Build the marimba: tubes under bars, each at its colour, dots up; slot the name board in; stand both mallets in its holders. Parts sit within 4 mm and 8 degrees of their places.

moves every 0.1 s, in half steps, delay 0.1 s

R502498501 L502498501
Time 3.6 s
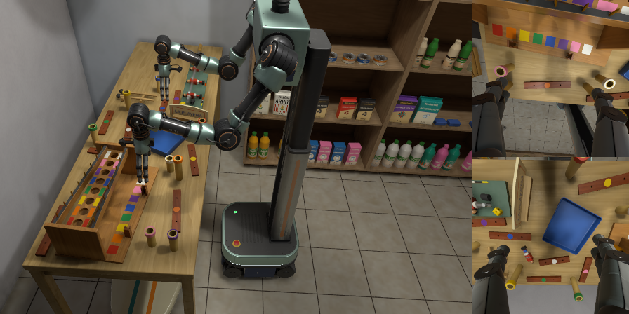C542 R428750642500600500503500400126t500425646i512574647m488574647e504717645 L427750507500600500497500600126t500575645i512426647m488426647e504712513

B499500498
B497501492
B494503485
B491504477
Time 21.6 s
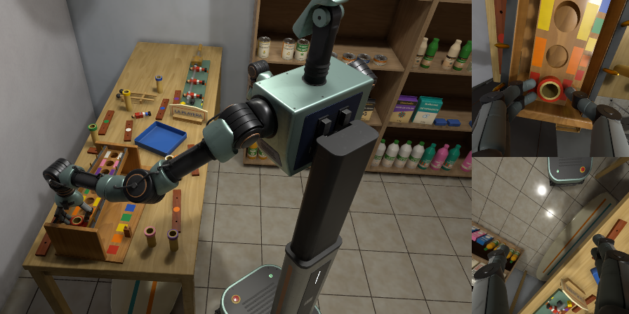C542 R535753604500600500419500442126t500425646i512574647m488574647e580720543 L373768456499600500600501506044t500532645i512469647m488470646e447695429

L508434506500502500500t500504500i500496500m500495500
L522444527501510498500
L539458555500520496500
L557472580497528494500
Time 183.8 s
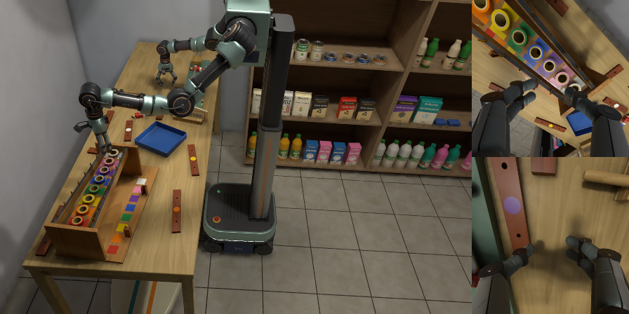C542 R411803743499600500400499497048t500467646i512532647m488532647e484718723 L383743524500600499444501583044t500531645i512470646m488469647e459699542

hold
hold
hold
R506494497500512500500
R509492491500526500500
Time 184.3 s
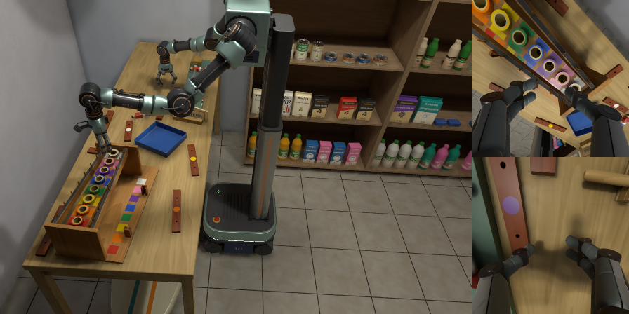C542 R411804743500600500400500497048t500467646i512532647m488532647e484718723 L383743524500600499444501583044t500531645i512470646m488469647e459699542

R514492482500544500500
R518490475500558500500
R524490472499568497500
R525492470498572499500
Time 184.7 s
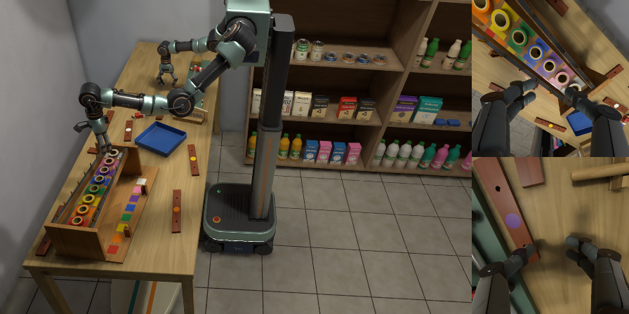C542 R413802740500600500404500527048t500467646i512532647m488532647e488720722 L383743524500600499444501583044t500531645i512470646m488469647e459699542

R524492468500574500500
R526492468500574500500
R525492470500574500500
R525494470500574500500
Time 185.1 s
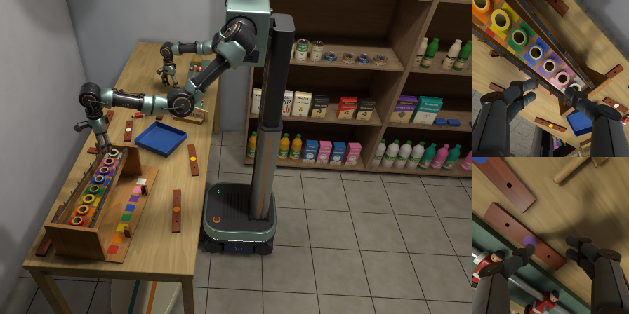C542 R418801733500600500432500573048t500467646i512532647m488532647e495723721 L383743524500600499444501583044t500531645i512470646m488469647e459699542

R522494471500570500500
R521494473500564500500
R518496478500554500500
R514502487500540500500
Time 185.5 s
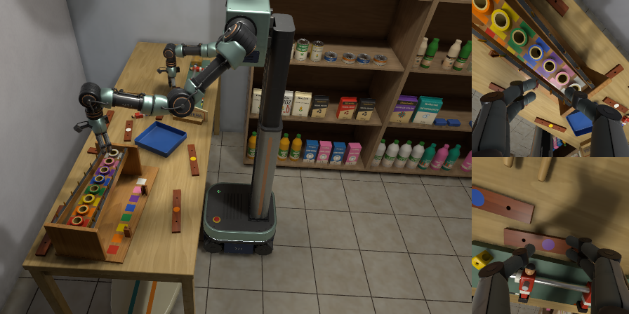C542 R422800727500600500472500596048t500467646i512532647m488532647e501726718 L383743524500600499444501583044t500531645i512470646m488469647e459699542

R508514493500522500500
R505520496500508500500
R501514498
R500504500
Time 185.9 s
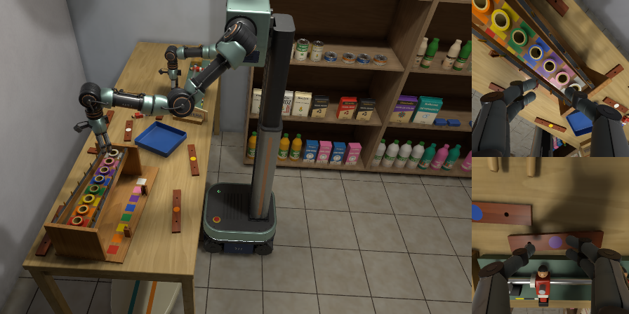C542 R425802724500600500497500600048t500467646i512532647m488532647e502727716 L383743524500600499444501583044t500531645i512470646m488469647e459699542

hold
hold
hold
R504514502
R504528502
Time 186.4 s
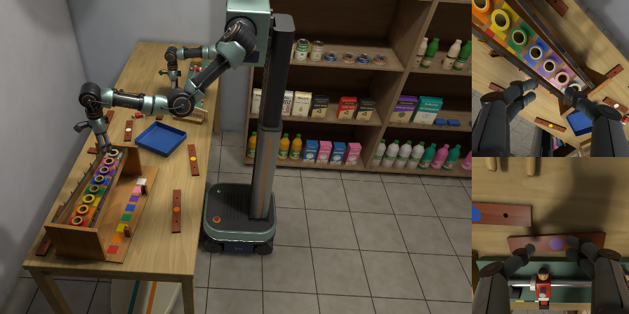C542 R424803724500600500497500600048t500467646i512532647m488532647e502727716 L383743524500600499444501583044t500531645i512470646m488469647e459699542

R503528499
R501518498
R500508500
Ri500501500
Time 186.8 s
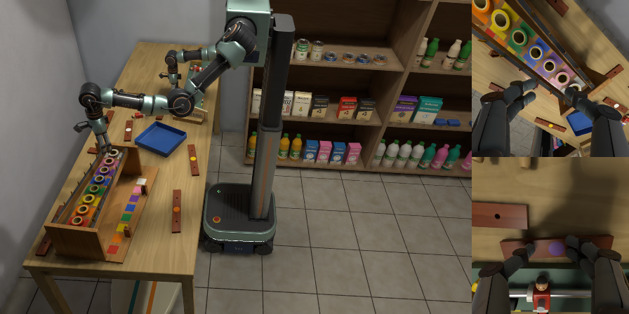C542 R425808725500600500497500600047t500467646i512531646m488532646e500727715 L383743524500600499444501583044t500531645i512470646m488469647e459699542

hold
Rt500499500
R502504501
R500504513
R497502528
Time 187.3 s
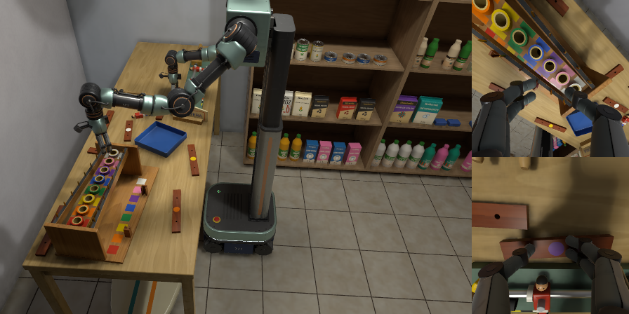C542 R425808725500600500497500600047t500467645i512531646m488531646e500727715 L383743524500600499444501583044t500531645i512470646m488469647e459699542

R494502542
R492502550i500502501m500503501
R491502554t500501500
R490502553i500500501m500504501
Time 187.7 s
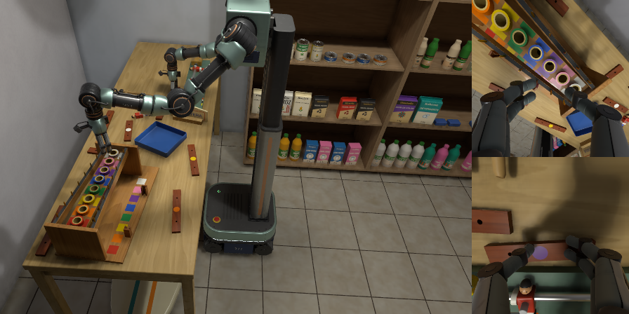C542 R422808733500600500497500600048t500466645i512532647m488529646e497725719 L383743524500600499444501583044t500531645i512470646m488469647e459699542

R485502549i500499500m500505501
R478502541t500502500m500506501
R468502526m500507501
R459500510t500501500
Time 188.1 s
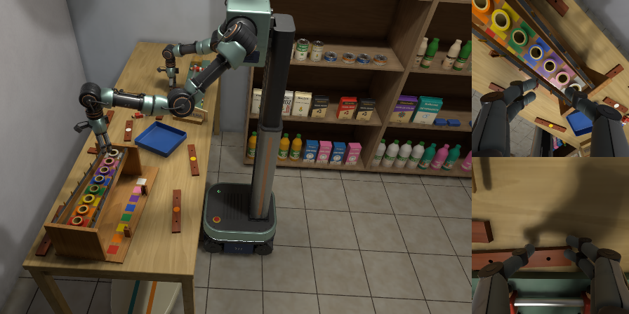C542 R418808742500600500497500600047t500467646i512532647m488529646e491721723 L383743524500600499444501583044t500531645i512470646m488469647e459699542

R463500501m500507502
R474498498t500499500m500499500
R488498498
Rm500496499
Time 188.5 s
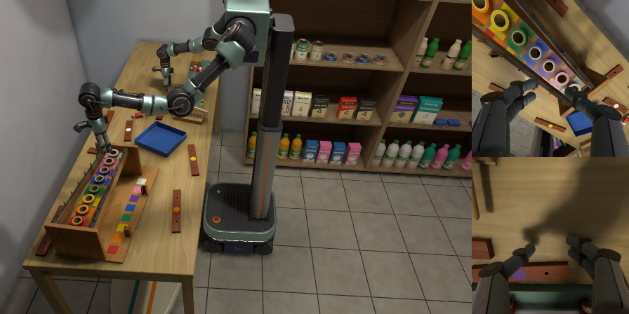C542 R411809743500600500497500600049t500467646i512532647m488535647e481718722 L382743525500600499444501583044t500531645i512470646m488469647e459699542

hold
hold
R502482501
R502466501500498500500
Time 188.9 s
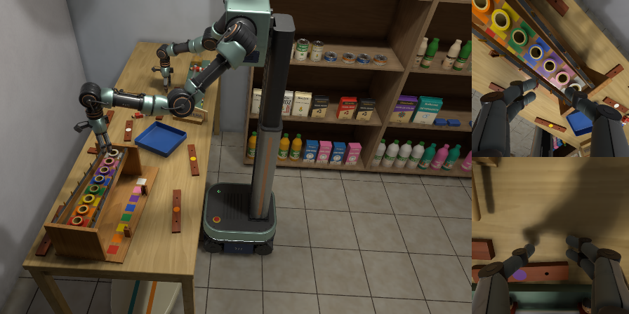C542 R411808743500600500497500600048t500467645i512532647m488532646e480717722 L383743524500600499444501583044t500531645i512470646m488469647e459699542

R504466500500490500500
R507476499500478500500
R506484501500458500500
R505492503500442500500
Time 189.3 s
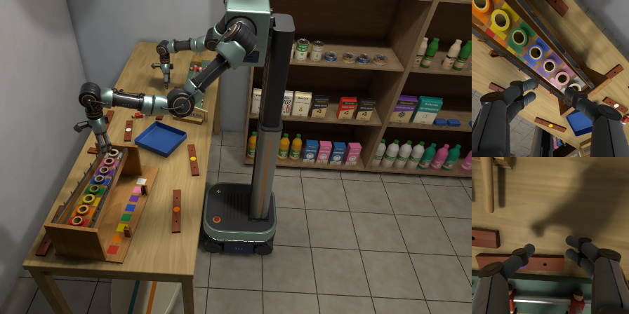C542 R411802743500600500485500599048t500467645i512532647m488532646e484719723 L383743524500600499444501583044t500531645i512470646m488469647e459699542

R504494505500432500500
R504492505500426500500
R505492503500428500500
R505494503500426500500
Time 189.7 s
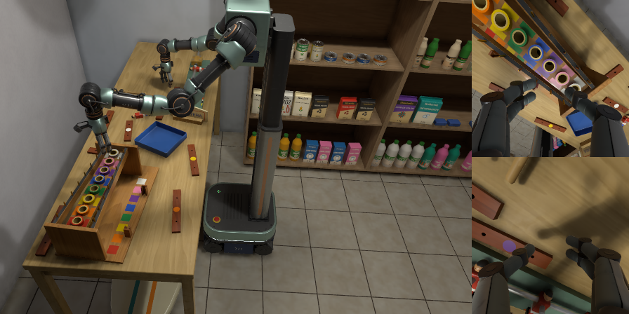C542 R412801744500600500438500579048t500467645i512532647m488532646e486719724 L383743524500600499444501583044t500531645i512470646m488469647e459699542

R506496506500426500500
R506496506500426500500
R505494503500428500500
R504494502500434500500
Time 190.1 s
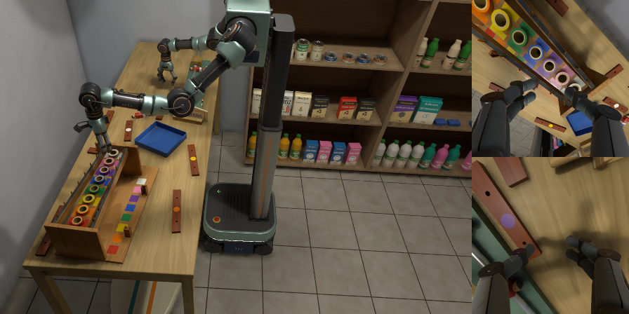C542 R412801744500600500406500534048t500467645i512532647m488532646e487719725 L383743524500600499444501583044t500531645i512470646m488469647e459699542

R503498504500446500500
R503502504500460500500
R501512503500478500500
R502520501500490500500
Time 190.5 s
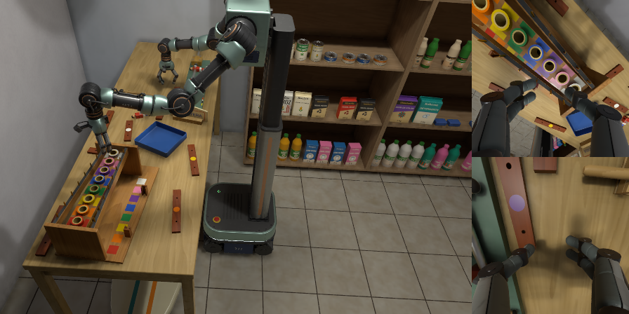C542 R413801745500600501400500499048t500467645i512532647m488532646e487719725 L383743524500600499444501583044t500531645i512470646m488469647e459699542

R503514499
hold
hold
hold
hold
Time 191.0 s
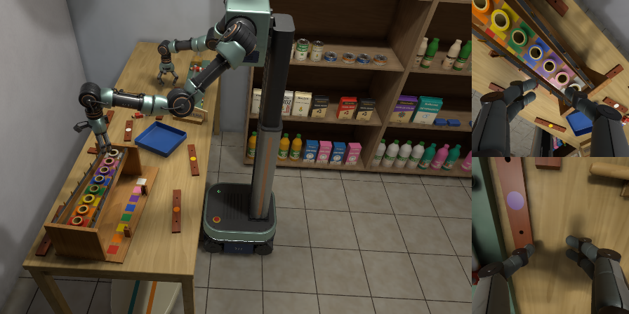C542 R413804745500600500400500497048t500467645i512532647m488532646e485718724 L383743524500600499444501583044t500531645i512470646m488469647e459699542

R505496496500490500500
R509496491500476500500
R515494485500456500500
R518492480500440500500
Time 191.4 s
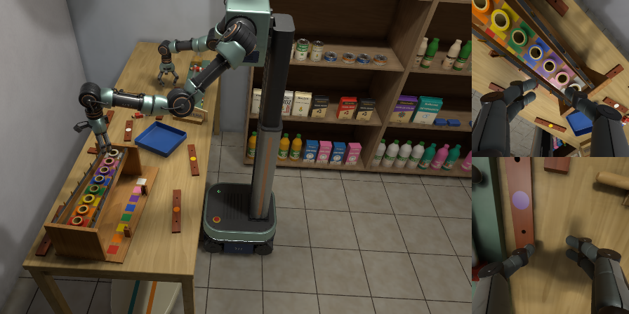C542 R413803744500600501401500484048t500467645i512532647m488532646e486719724 L383743524500600499444501583044t500531645i512470646m488469647e459699542

R519490476500432500500
R522492476500428500500
R522492476498428499500
R522492476498428499500
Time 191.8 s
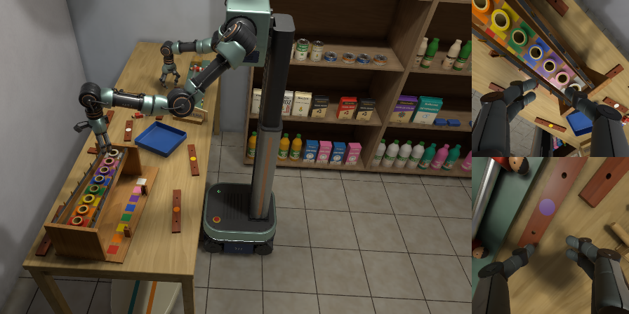C542 R418802739500600501422500437048t500467645i512532647m488532646e493722723 L383743524500600499444501583044t500531645i512470646m488469647e459699542

R519492476500428500500
R519492476500428500500
R519492476500430500500
R520492479500436500500
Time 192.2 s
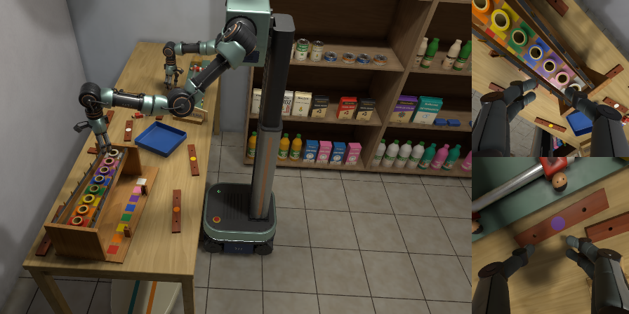C542 R421800733500600500466500406048t500467645i512532647m488532646e498724722 L383743524500600499444501583044t500531645i512470646m488469647e459699542

R516496483500446500500
R511502488500462500500
R506514492498478499500
R504520497
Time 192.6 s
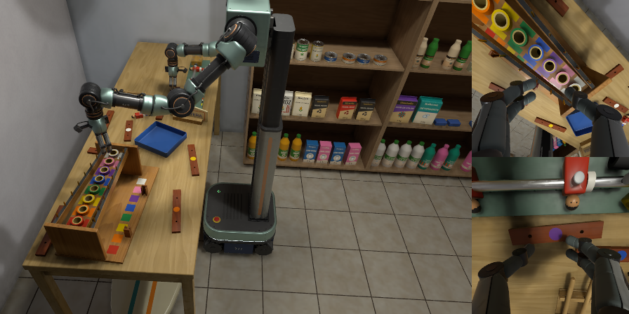C542 R424800730500600500501500400048t500467645i512532647m488532646e502725720 L383743524500600499444501583044t500531645i512470646m488469647e459699542

R502514501
hold
hold
hold
hold
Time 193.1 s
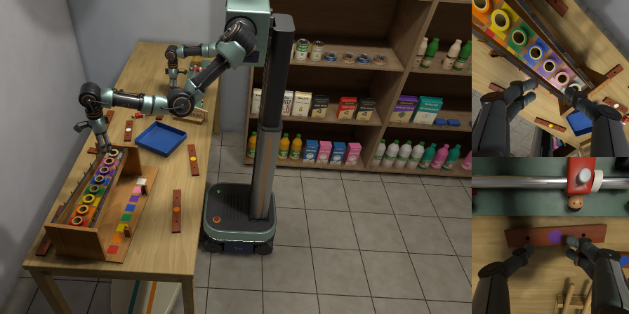C542 R424803730500600500503500400048t500467646i512532647m488532646e501725720 L383743524500600499444501583044t500531645i512470646m488469647e459699542

hold
R500514500
R500526500501498503500
R500526500
R502520501
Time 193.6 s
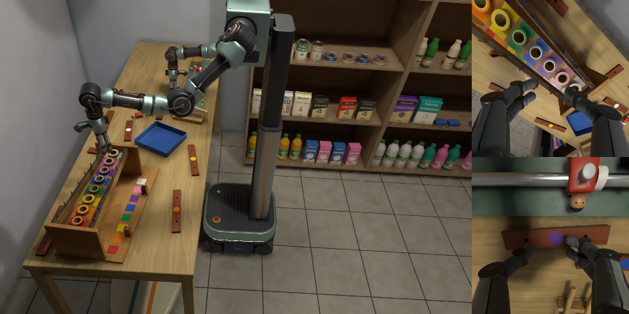C542 R424806730500600500503500400048t500467645i512532647m488532646e500725719 L383743524500600499444501583044t500531645i512470646m488469647e459699542

hold
R504504502
hold
hold
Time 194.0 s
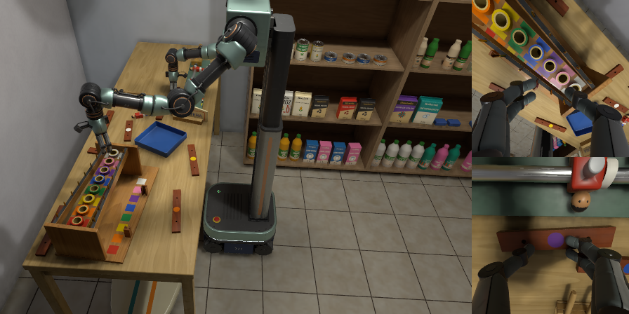C542 R424808730499600500504500400048t500467645i512531646m488532646e499725718 L383743524500600499444501583044t500531645i512470646m488469647e459699542

R502504510
R498504524t500501500
R497502539
R494502549
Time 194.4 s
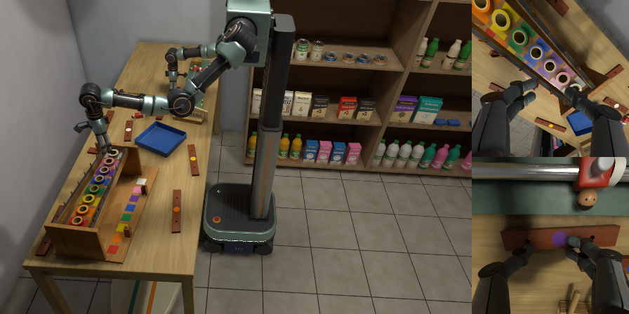C542 R423808732499600499504499400049t500467645i512535647m488532646e499725719 L383743524500600499444501583044t500531645i512470646m488469647e459699542

R491502554i500496500
R490502553t500499500i500496500
R487502550i500495500
R482502542t500499500i500495500
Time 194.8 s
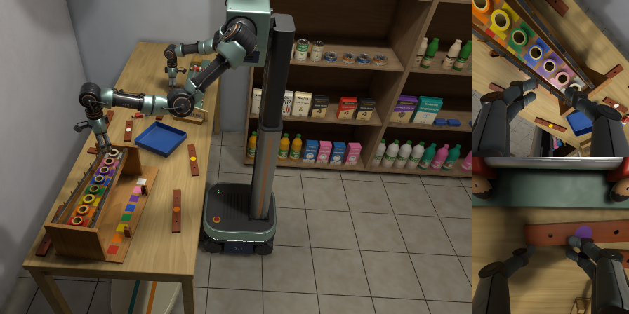C542 R421808743499600499503499400049t500468645i512535647m488532646e494722724 L383743524500600499444501583044t500531645i512470646m488469647e459699542

R473502529i500495500
R465502515i500495500
R464502504i500496500
R470498500i500500501
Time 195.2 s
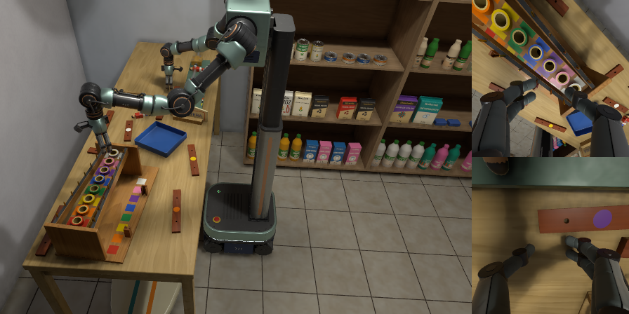C542 R414809748499600499504499400047t500467645i512530647m488532646e485718725 L383743524500600499444501583044t500531645i512470646m488469647e459699542

R482496500i500502500
R496496500
hold
Ri500501500
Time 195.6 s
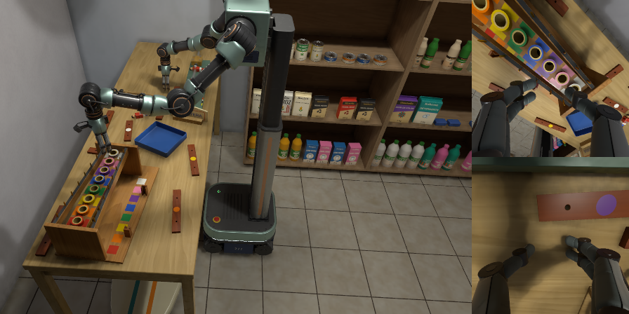C542 R410809748499600500503500400048t500467645i512531647m488532646e479715724 L383743524500600499444501583044t500531645i512470646m488469647e459699542

hold
R503490499
R503476499
R504468500500506500500
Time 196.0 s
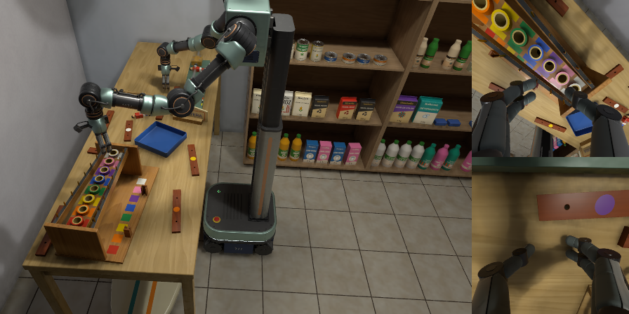C542 R410807748499600500504500400048t500467645i512531647m488532646e479716724 L383743524500600499444501583044t500531645i512470646m488469647e459699542

R505470498500516500500
R506478497500532500500
R506488497498550499500
R505492496498564499500
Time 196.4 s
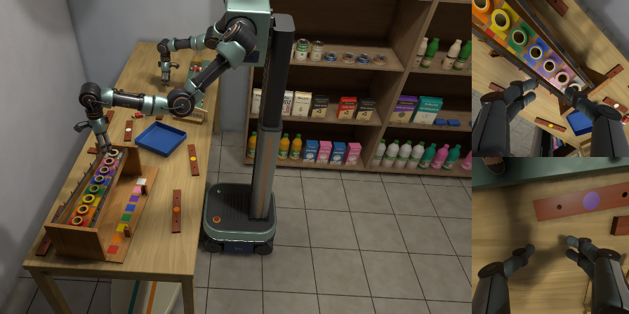C542 R411802747499600500486500401048t500467645i512531647m488532646e484717725 L383743524500600499444501583044t500531645i512470646m488469647e459699542

R505494496500572500500
R506494497500572500500
R506494497500572500500
R506494497500574500500
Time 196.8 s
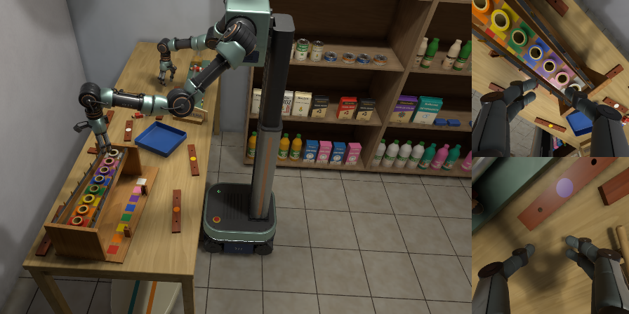C542 R412801746499600500438500422048t500467645i512531647m488532646e485718725 L383743524500600499444501583044t500531645i512470646m488469647e459699542

R507494495500574500500
R505494496500574500500
R505494496498570499500
R505496496500560500500
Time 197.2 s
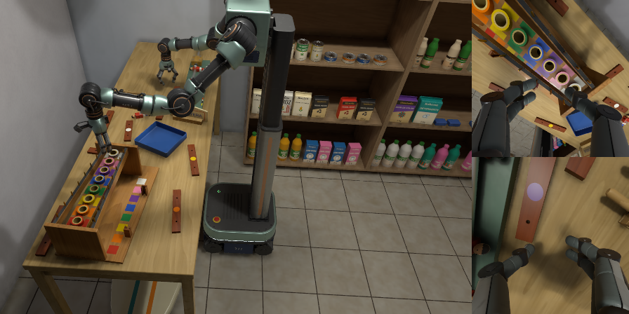C542 R412800746500600500406500466048t500467645i512531647m488532646e486718725 L383743524500600499444501583044t500531645i512470646m488469647e459699542

R505500498500546500500
R503508499500530500500
R502518501500516500500
R500518500
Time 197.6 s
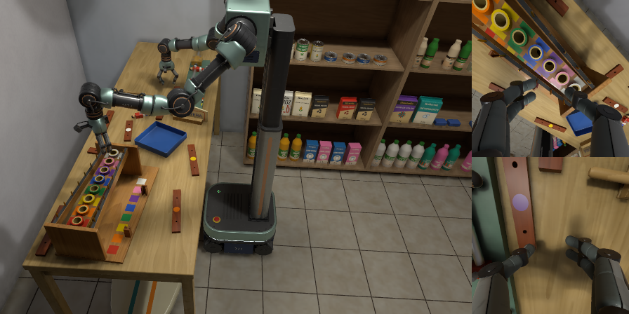C542 R413802745500600500400500496048t500467645i512531647m488532646e486719725 L383743524500600499444501583044t500531645i512470646m488469647e459699542

hold
hold
R503498499
hold
hold
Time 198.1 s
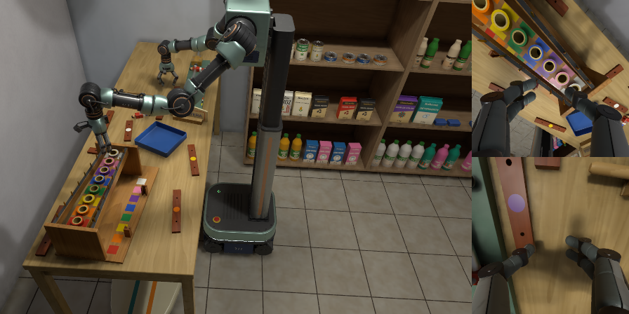C542 R412804745500600500400500497048t500467645i512531647m488532646e485718724 L383743524500600499444501583044t500531645i512470646m488469647e459699542

R507496495500512500500
R510492490500526500500
R515490481500544500500
R520490475500558500500
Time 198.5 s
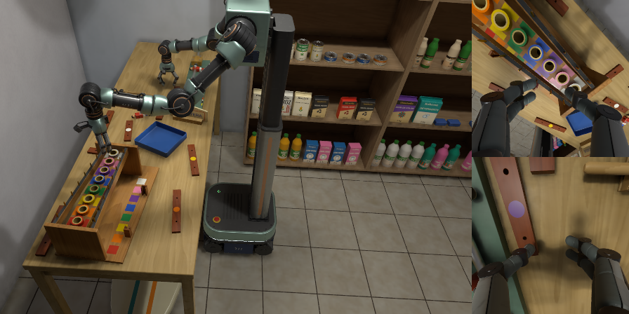C542 R414803744500600500401500511048t500467645i512531647m488532646e487719724 L383743524500600499444501583044t500531645i512470646m488469647e459699542

R525492470500566500500
R526492468500572500500
R524492468500574500500
R524492468500574500500
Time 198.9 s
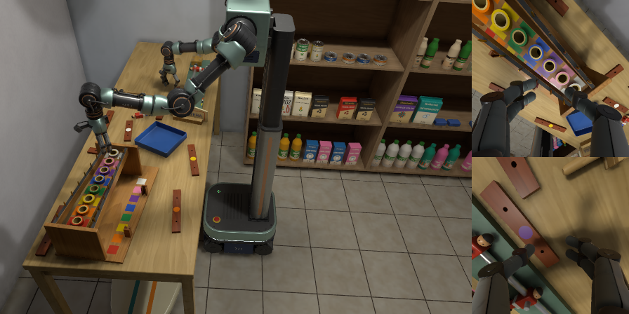C542 R418801737500600500418500558048t500467645i512531647m488532646e493722723 L383743524500600499444501583044t500531645i512470646m488469647e459699542

R523494469500574500500
R523494469500574500500
R524492472500568500500
R523492474500564500500
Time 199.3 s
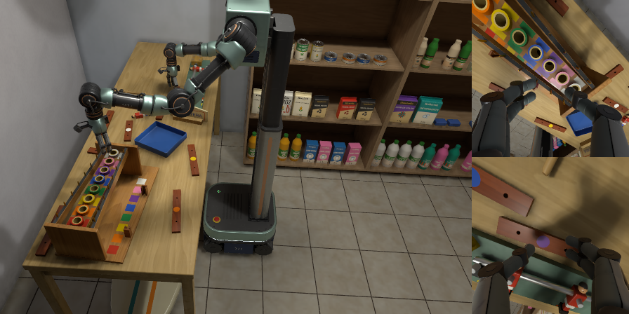C542 R423800730500600500461500592048t500467645i512531647m488532646e500725720 L383743524500600499444501583044t500531645i512470646m488469647e459699542

R517498477500554500500
R513504484500538500500
R506512492499520502500
R504520497499508502500
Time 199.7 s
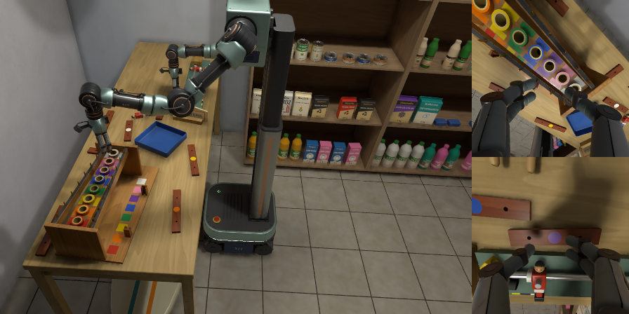C542 R426800726500600500495500600048t500467645i512531647m488532646e504726718 L383743524500600499444501583044t500531645i512470646m488469647e459699542

R503516499500502500500
hold
hold
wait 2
R502514501
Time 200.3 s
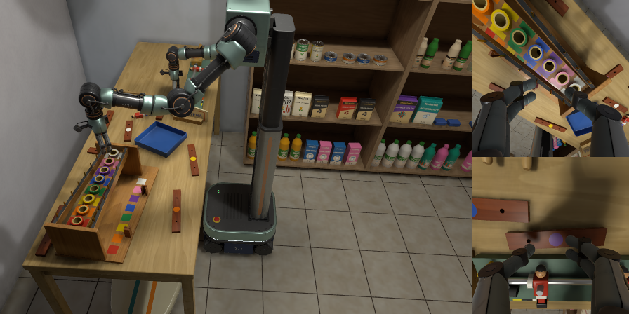C542 R426803725500600500497500600048t500467645i512531647m488532646e504727717 L383743524500600499444501583044t500531645i512470646m488469647e459699542

R500528500
R498526499
R500518500
R502508501
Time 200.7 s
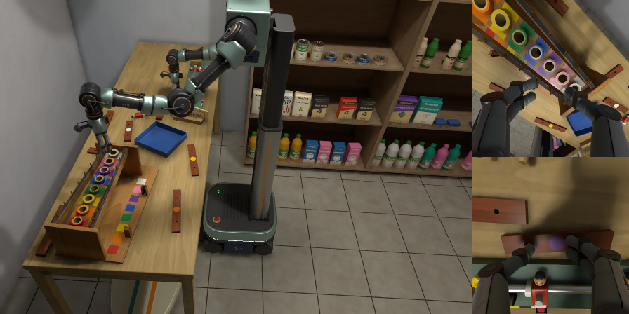C542 R426808725500600500496500600048t500467645i512531647m488532646e502727716 L383743524500600499444501583044t500531645i512470646m488469647e459699542

hold
hold
Ri500501500
R503504504
R501504514
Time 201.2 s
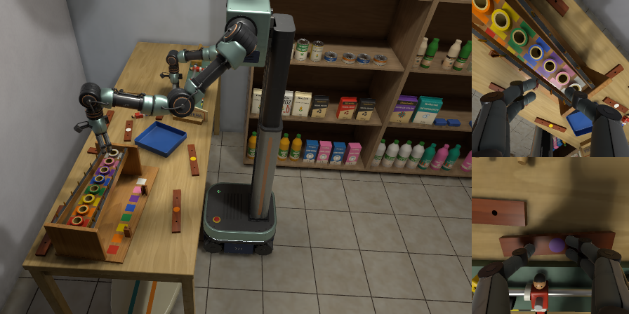C542 R426808725500600500497500600047t500467645i512531646m488532646e502727716 L383743524500600499444501583044t500531645i512470646m488469647e459699542

R498502529i500502501m500501501
R495502543
R493502548
R491502554t500501500i500503501m500503501
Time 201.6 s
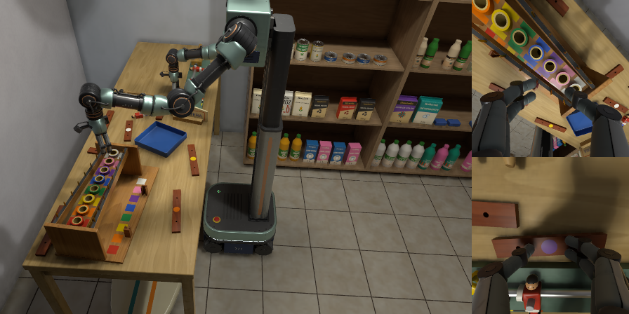C542 R425808730500600500497500600047t500466645i512530646m488530646e500725718 L383743524500600499444501583044t500531645i512470646m488469647e459699542

R491502552
R485502549i500504501m500504501
R480502542
R470502527i500501500m500505501
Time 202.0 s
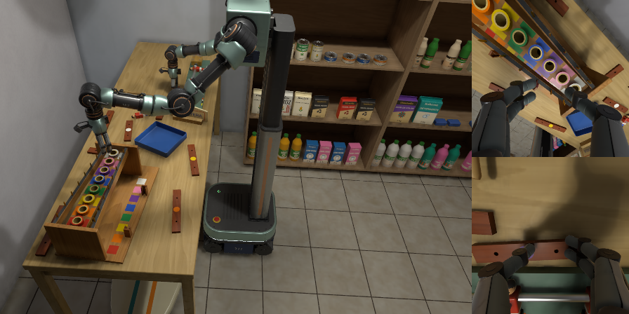C542 R422808740500600500497500600047t500467645i512532647m488530646e495722723 L383743524500600499444501583044t500531645i512470646m488469647e459699542

R460502511i500499499
R462502500m500506501
R473502499m500503501
R487496500m500499500
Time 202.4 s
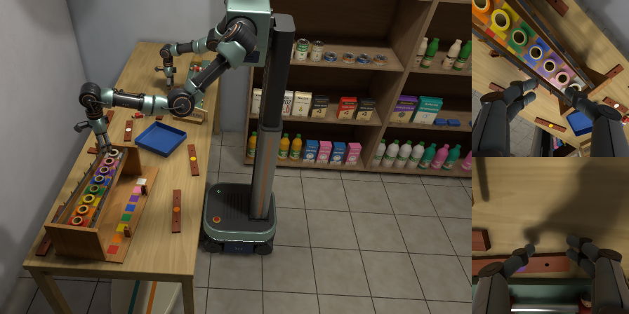C542 R414809743500600500497500600049t500467645i512532647m488534647e485719723 L383743524500600499444501583044t500531645i512470646m488469647e459699542

R498496499
Rm500498499
hold
R503494499
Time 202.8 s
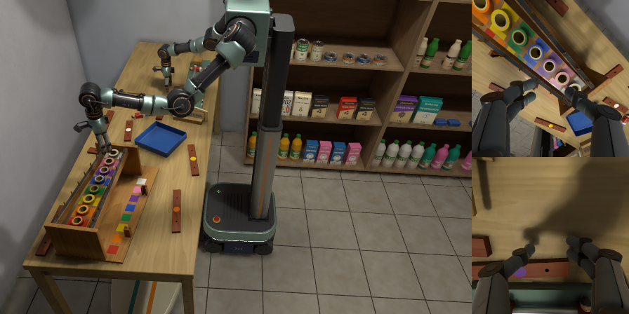C542 R412809744500600500496500600049t500467645i512532646m488533647e483718722 L383743524500600499444501583044t500531645i512470646m488469647e459699542

R503482499
R502468501500498500500
R504468502500490500500
R505476503500478500500
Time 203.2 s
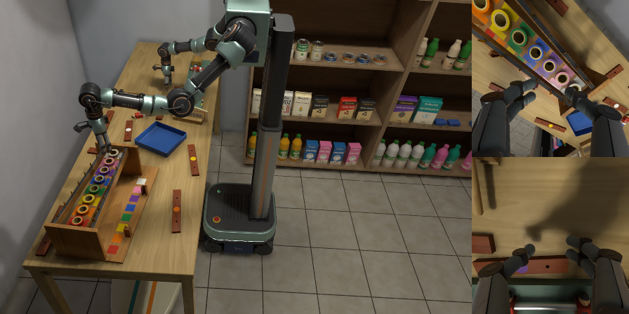C542 R412805743500600500496500600048t500467645i512532646m488532646e485719723 L383743524500600499444501583044t500531645i512470646m488469647e459699542

R504484502500458500500
R503490504500440500500
R503494504500432500500
R503494504500430500500
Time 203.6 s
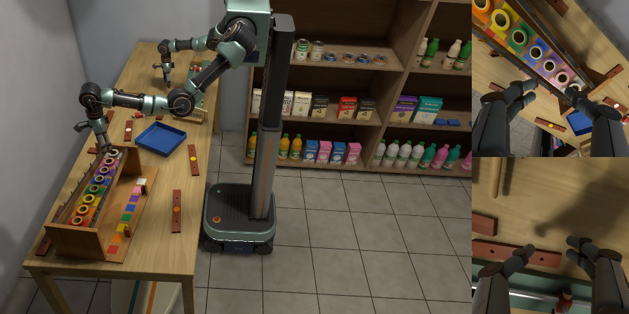C542 R413802744500600500467500594048t500467645i512532646m488532646e486719724 L383743524500600499444501583044t500531645i512470646m488469647e459699542

R503494504500428500500
R503494504500426500500
R503494504500426500500
R501494503500428500500
